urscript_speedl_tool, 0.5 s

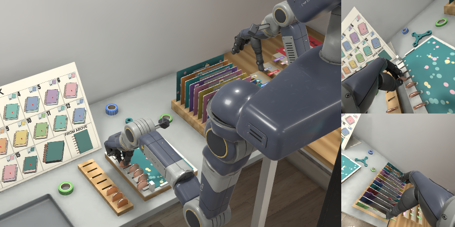R 267 922 1446, 0 100 0, -59 0 81, 96, tips 15 -12 123, 21 106 124, 4 106 125, -13 107 122, -28 104 102. L -107 1183 1255, 0 100 1, 59 0 -81, 0, tips 14 -39 125, 25 -53 125, 6 -55 125, -10 -43 56, -22 -42 51. Base. Camera 2049, 2 62 78, 100 -3 0

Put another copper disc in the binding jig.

speedl(in_tool([0.000, 0.000, 0.000, 0.00, 0.00, 0.00]), a=5) # right
rq_move(0) # right
set_thumb([0.000, 0.000, 0.000]) # right
set_index([0.000, 0.000, 0.000]) # right
set_middle([0.000, 0.000, 0.000]) # right
set_ring([0.000, 0.000, 0.000]) # right
set_little([0.000, 0.000, 0.000]) # right
speedl(in_tool([0.014, -0.007, 0.010, 0.00, 0.00, 0.00]), a=5) # left
rq_move(255) # left
set_thumb([0.000, 0.000, 0.000]) # left
set_index([0.000, 0.000, 0.000]) # left
set_middle([0.000, 0.000, 0.000]) # left
set_ring([0.000, 0.000, 0.000]) # left
set_little([0.000, 0.000, 0.000]) # left
set_base([0.000, 0.000, 0.000])
